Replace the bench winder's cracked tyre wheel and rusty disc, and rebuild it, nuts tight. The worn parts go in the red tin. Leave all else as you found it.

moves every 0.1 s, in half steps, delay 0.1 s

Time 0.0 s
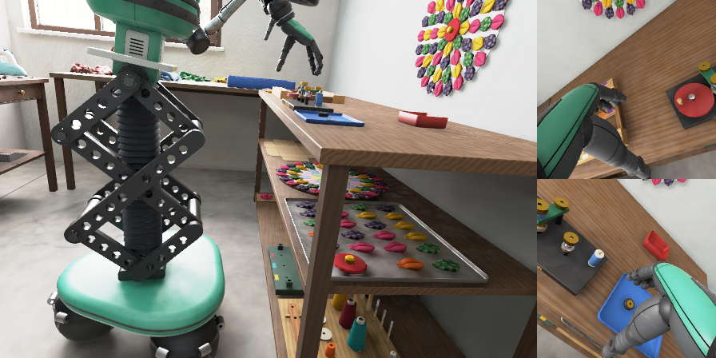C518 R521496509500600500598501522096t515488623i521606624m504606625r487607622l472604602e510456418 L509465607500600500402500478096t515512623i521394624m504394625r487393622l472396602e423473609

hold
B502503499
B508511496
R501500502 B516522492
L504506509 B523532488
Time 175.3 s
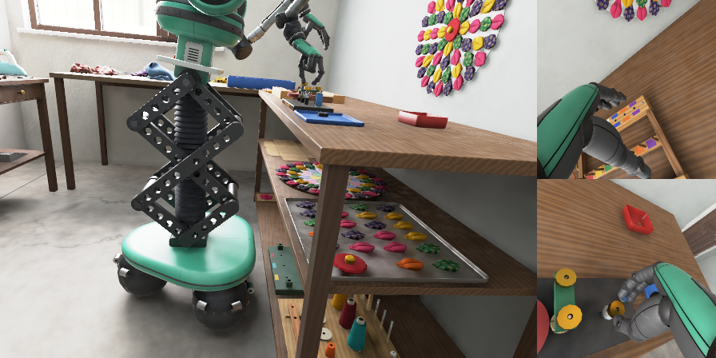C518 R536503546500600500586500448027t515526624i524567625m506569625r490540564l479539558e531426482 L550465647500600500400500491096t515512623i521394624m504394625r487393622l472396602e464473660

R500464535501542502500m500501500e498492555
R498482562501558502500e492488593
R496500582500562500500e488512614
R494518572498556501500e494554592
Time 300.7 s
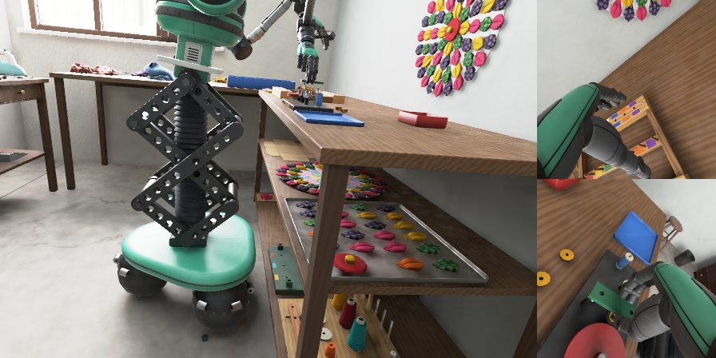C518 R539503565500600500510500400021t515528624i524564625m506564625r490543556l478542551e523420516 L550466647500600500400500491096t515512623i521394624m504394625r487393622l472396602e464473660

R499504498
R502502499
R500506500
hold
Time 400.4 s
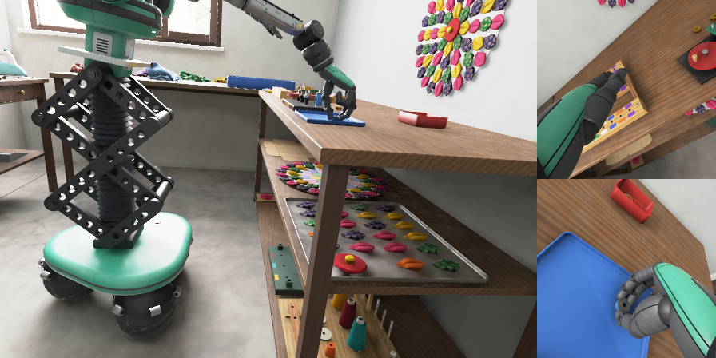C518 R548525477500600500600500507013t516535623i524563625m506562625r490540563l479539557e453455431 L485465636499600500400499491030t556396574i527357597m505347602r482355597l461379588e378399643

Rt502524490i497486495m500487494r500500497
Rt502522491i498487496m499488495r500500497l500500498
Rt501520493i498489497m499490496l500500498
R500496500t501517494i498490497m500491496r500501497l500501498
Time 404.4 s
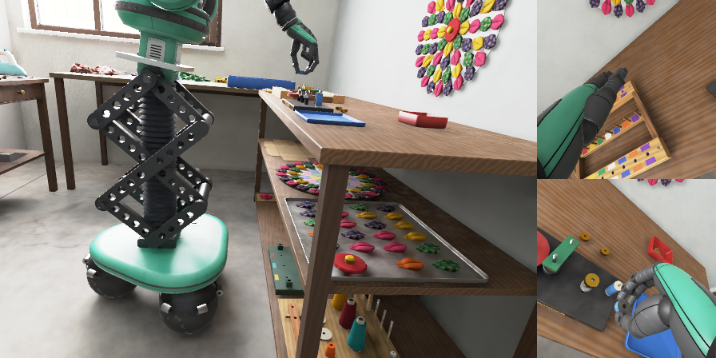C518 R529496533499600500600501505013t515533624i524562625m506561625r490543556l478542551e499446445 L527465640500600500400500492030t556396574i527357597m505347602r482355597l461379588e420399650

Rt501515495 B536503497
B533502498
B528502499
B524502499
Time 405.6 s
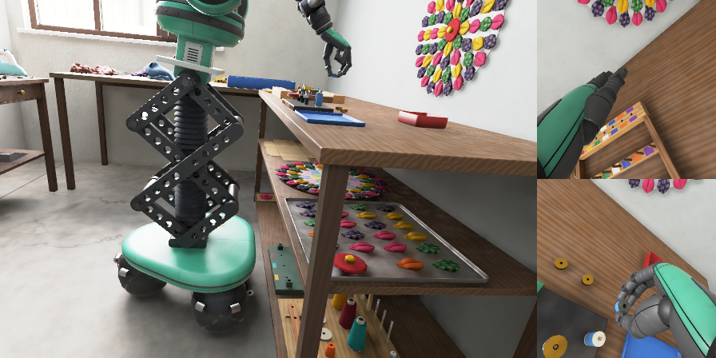C518 R555496535500600500600500504013t514533624i524561624m506561625r490543556l478542551e523446448 L553465643500600500400500493030t556396574i527357597m505347602r482355597l461379588e447399653

hold
hold
hold
R498486501
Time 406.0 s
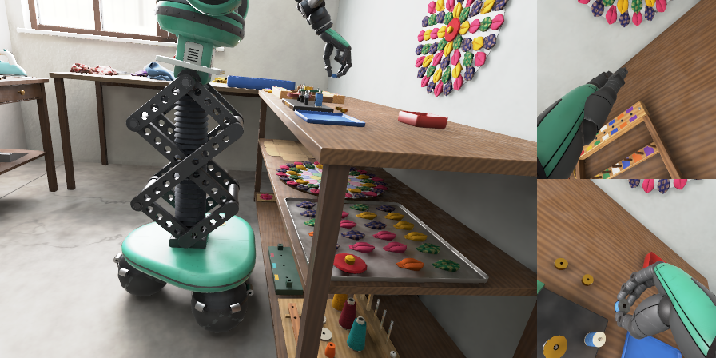C518 R555496535499600500600501504013t514533624i524561624m506561625r490543556l478542551e523446448 L554465643500600500400500493030t556396574i527357597m505347602r482355597l461379588e447399653

R497472503499502498500t502519494m500491496
R485468522499516498500
R469472544500530500500
R451488573501536502500t502517494i498491497m500492497e540486607
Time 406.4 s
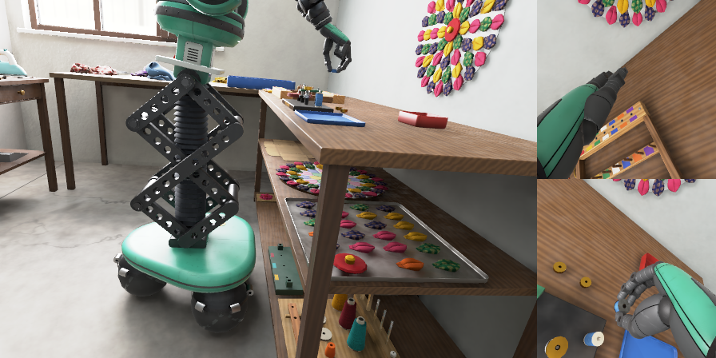C518 R553491537500600500600500499013t514533624i524561624m506561625r490543556l478542551e525445451 L553465643500600500400500493030t556396574i527357597m505347602r482355597l461379588e447399653

R435506596501536502500t502516495m500493497e536462635
R431520602500534500500t502514495i498492497e522444647
R435530596500534500500m500494497e503444649
R449538572500534500500t502513496i498493498e492466621
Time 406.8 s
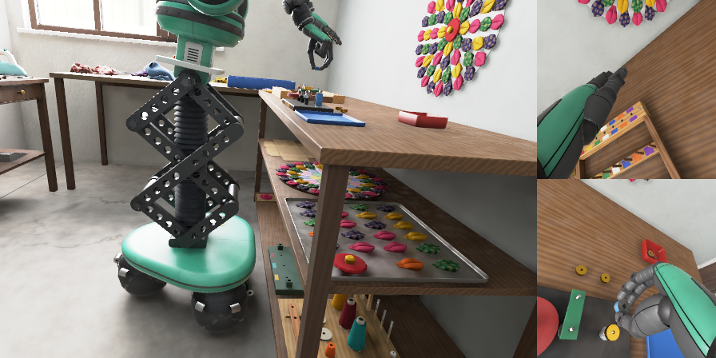C518 R541492555500600500596500473014t514533624i524561624m506562625r490543556l478542551e532437478 L553465643500600500400500493030t556396574i527357597m505347602r482355597l461379588e447399653

R466540547500530500500t502515495i498492497e490500583
R484532522501518502500t502519494i498490497m500492497e494512542
R493524505t502520493i498489496m500491496e499514513
R500510500
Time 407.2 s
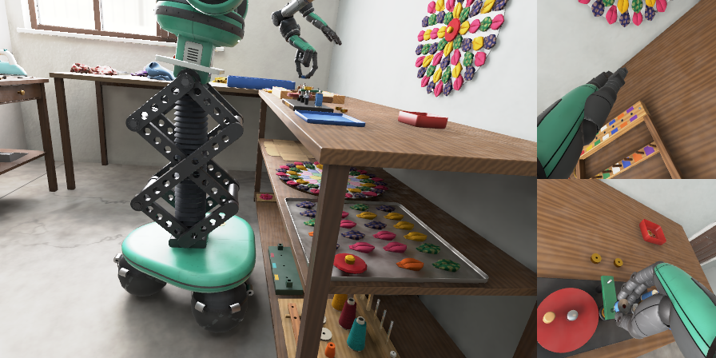C518 R533500567500600499588500453014t515533624i523562624m506561624r490543556l478542551e531435498 L553465643500600500400500493030t556396574i527357597m505347602r482355597l461379588e447399653

hold
R500498500
Rt502518493
hold
R501502497
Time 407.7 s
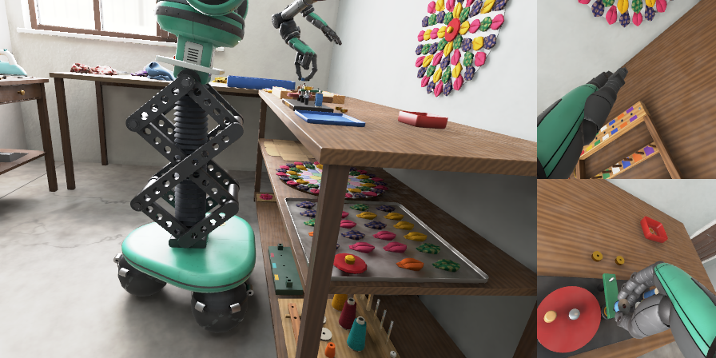C518 R533501567500600500588500453014t515533624i523562624m507562625r490543556l478542551e531436498 L553465643500600500400500493030t556396574i527357597m505347602r482355597l461379588e447399653

R502502495e499488498
R502502495t502520493i498488496e499486498
R502504495t502521493m499490496
R500504496
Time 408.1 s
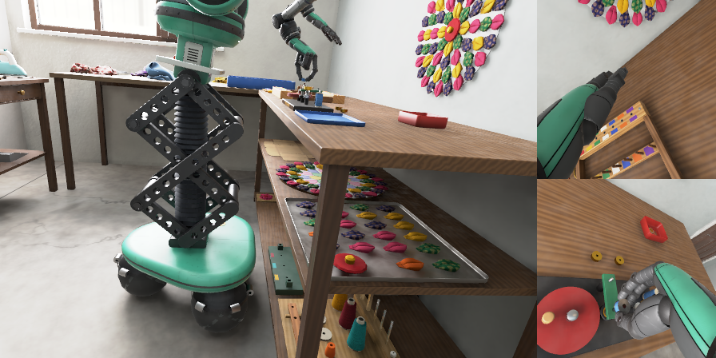C518 R534502566500600500588500453014t515533624i523562624m507562625r490543556l478542551e531434498 L553465643500600500400500493030t556396574i527357597m505347602r482355597l461379588e447399653

R500504496
R501504497t502519493
R500506500t502518494i498489496m500491496
R500506500t502516495i498490497m501492497
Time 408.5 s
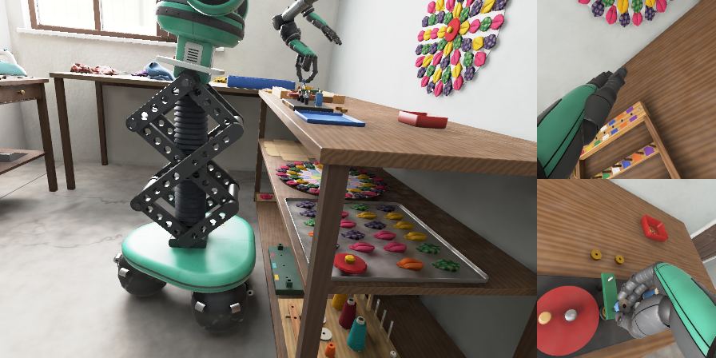C518 R534503565500600500588500453013t515533624i523562625m506561625r490543556l478542551e531435497 L553465643500600500400500493030t556396574i527357597m505347602r482355597l461379588e447400653

R500506500t502515495i498491497m501493497
R500508500
R500510500t501514495m500494497
Ri498492497
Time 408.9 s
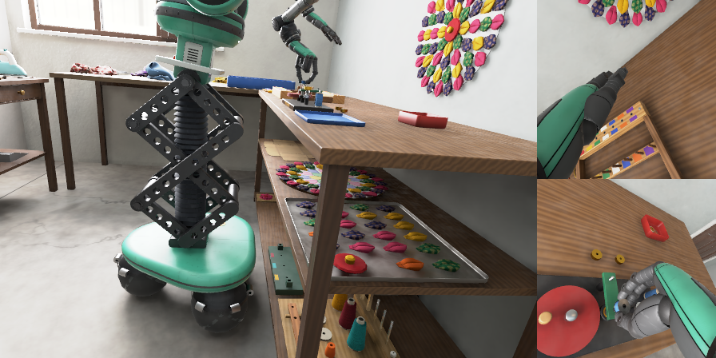C518 R534504565500600500588500453014t515533624i523562625m507562625r490543556l478542551e531435497 L553465643500600500400500493030t556396574i527357597m505347602r482355597l461379588e447400653

R498508501
Rt502519493i498489496m500491496
Rt503524491i498487495m499488495
Rt505532485i498482493m499484493
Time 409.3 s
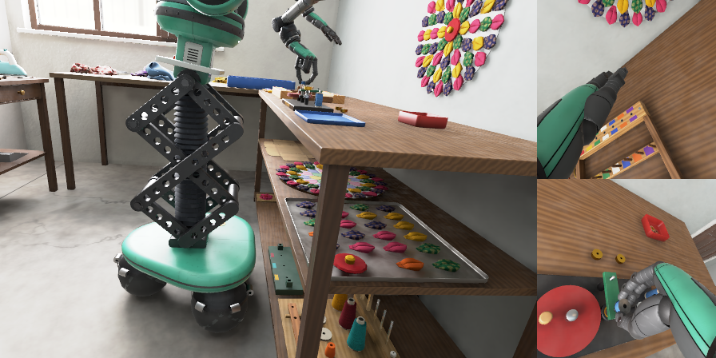C518 R534505565500600500588500453014t514533624i523562624m507562624r490543556l478542551e531435497 L553465643500600500400500493030t556396574i527357597m505347602r482355597l461379588e447400653

R500514500t507543475i497476489m498478488
R499524498t507543475
R500528500t507542476
R498528501t507541477i499477490m497480489e501524502
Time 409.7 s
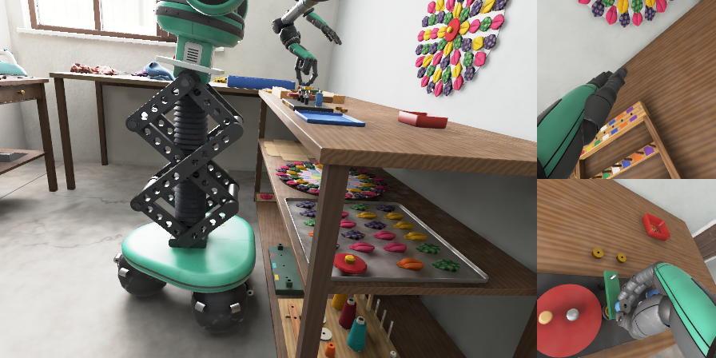C518 R534506565500600500588500453013t514534623i521562624m508562624r490543556l478542551e531436497 L553465643500600500400500493030t556396574i527357597m505347602r482355597l461379588e447400653

R499518503t510538480i500479491m497482491
Rt511534483i498481492m496484492
Rt515529488i493487495m495488495
Rt516525491i496489496m497489496
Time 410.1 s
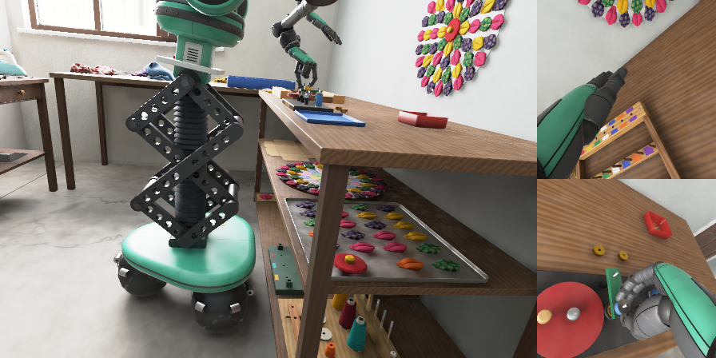C518 R534509565500600500588500453010t507535622i525559623m509561624r490543556l478542551e531439497 L553465643500600500400500493030t556396574i527357597m505347602r482355597l461379588e447399653

Rt512518494i497491497m499492497
R498504501t503507499i500496499m501497499
R499498503t497501499i501499499m501501500
R497484503t497500499i501499499m501502500
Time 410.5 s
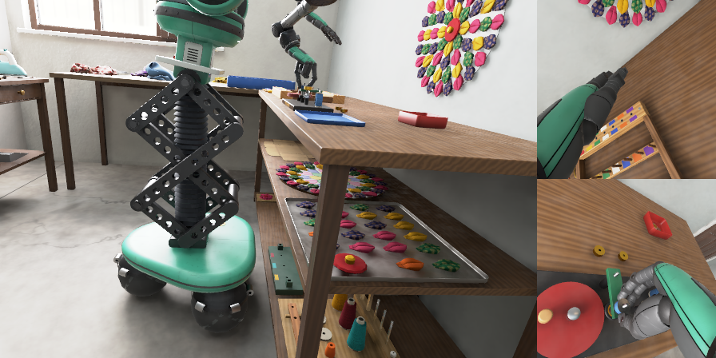C518 R534509565500600500588500453012t510533623i524561624m507560624r490543556l478542551e531439497 L553465643500600500400500493030t556396574i527357597m505347602r482355597l461379588e447399653

R497474503t499499499i501500499m501502499
R496478502t500498499i500501499m500501499
Rt501495500i500503501m500503500r500499501l500500501
Rt504495501i499504501r500498504l500499503
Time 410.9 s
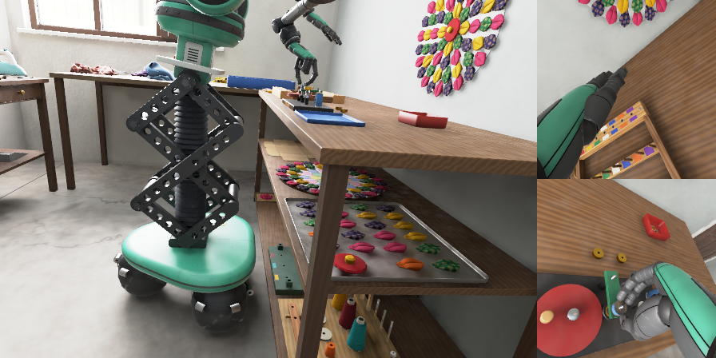C518 R534505566500600500588500453015t507532622i525561623m508563624r490543556l478542551e531438497 L553465643500600500400500493030t556396574i527357597m505347602r482355597l461379588e447399653

Rt508500502i499503502m499500501r500497510l501497509
Rt507503502i499499501m499497501l501498508
hold
Rt502504500i500496500m499496500
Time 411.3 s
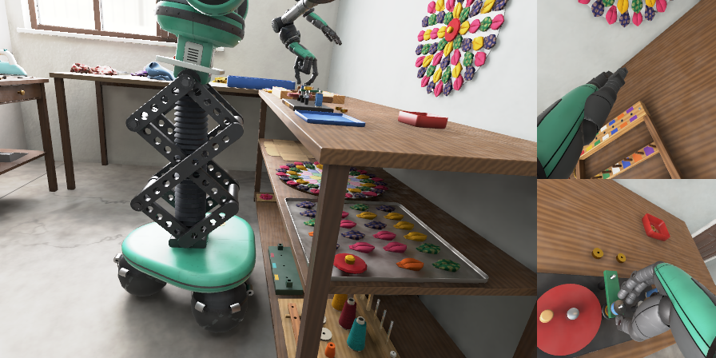C518 R534505566500600500588500453020t513530624i524565625m507564625r490540564l479539558e531438497 L553465643500600500400500493030t556396574i527357597m505347602r482355597l461379588e447399653

Rt501504500i500496500m500495500
Rt500503500i500496500m500496500
Rt500505499i499499500m500498500
Rt502518494i498492498m499493497r500500498l500500498
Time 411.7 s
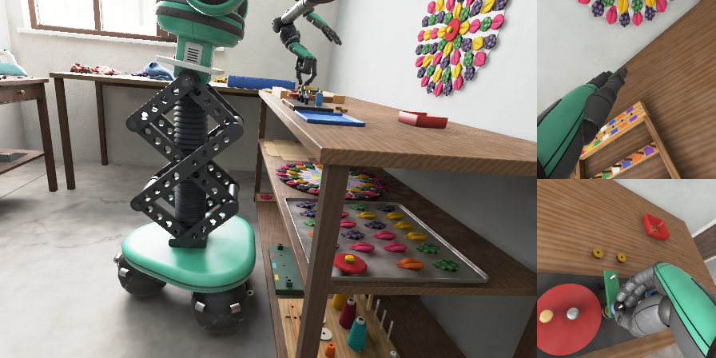C518 R534505566500600500588500453010t515535624i524560625m507559625r490540566l479539560e531438497 L553465643500600500400500493030t556396574i527357597m505347602r482355597l461379588e447399653

R500500500t500503499i500499500m500498500r500500501l501500500
R500506500t501509497i500495498m500495498r500500498l500500498
R502512499t499491503i501503501m500504502r500500501l500500501
R500516500t499490502
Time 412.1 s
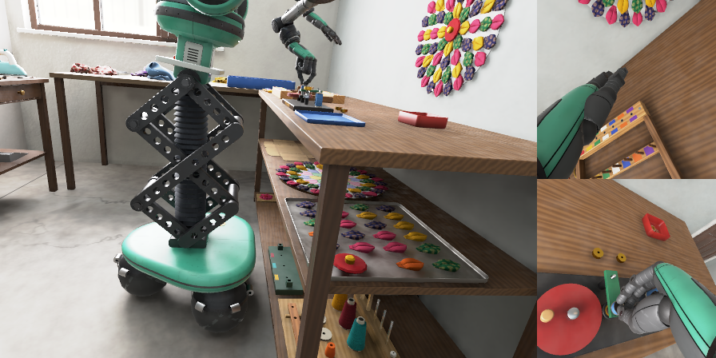C518 R534506566500600500588500453000t516542622i523556624m506555624r490540565l479539559e531438497 L553465643500600500400500493030t556396574i527357597m505347602r482355597l461379588e447399653

R500518500t499489503i501504502m500505502
R500518500t499494501i501505502m500505502
Rt500501500i501506503m501506503
hold
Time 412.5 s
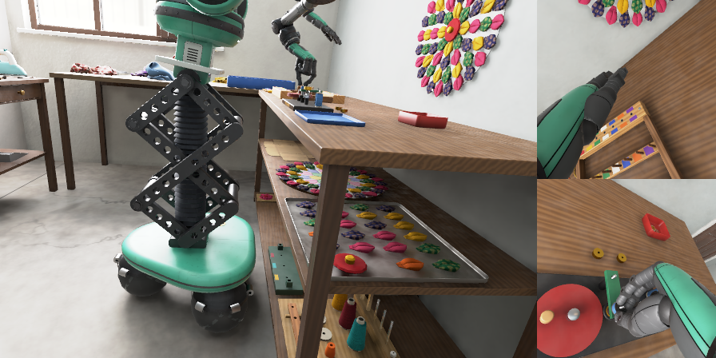C518 R534506566501600500588499453008t515532625i523554623m506556624r490540566l479539559e531438497 L553465643500600500400500493030t556396574i527357597m505347602r482355597l461379588e447399653

Ri502508503m501506503
R497514499t500502500i502509503m501506503
R500502500i502510503m500507503
R500490500t500498500i502513503m500509503
R502486499t500492500i502518502m500515502
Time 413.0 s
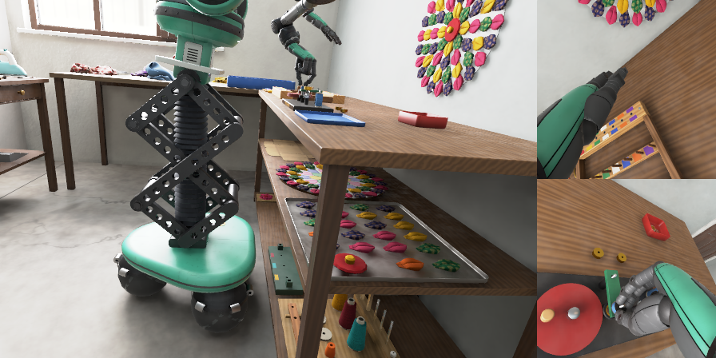C518 R533506566500600500588500453008t515535625i523557625m507559625r490540566l479539559e531438497 L553465643500600500400500493030t556396574i527357597m505347602r482355597l461379588e447400653

R499486498t500491500i500508500m500509500
R499492498i499500499m500502499
Ri499496498m500497498
hold
